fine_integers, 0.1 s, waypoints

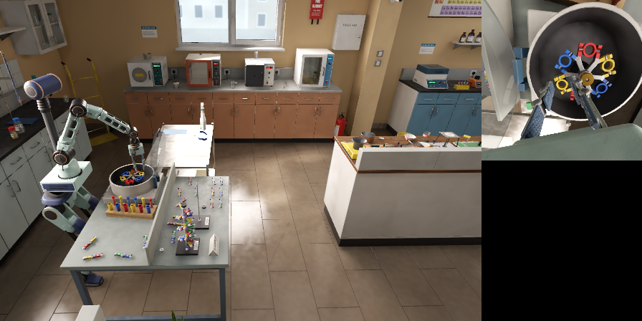R 466 114 201, 1 1 -100, -94 -35 -1, 40. Base. Camera 1115 -1753 1351, 4 86 -51, 100 -4 1
46581,11355,20057,-25714,17853,-85,4007,0,0,0

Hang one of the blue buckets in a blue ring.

45636,4142,20920,-22899,21421,-10,4007,23,7,2
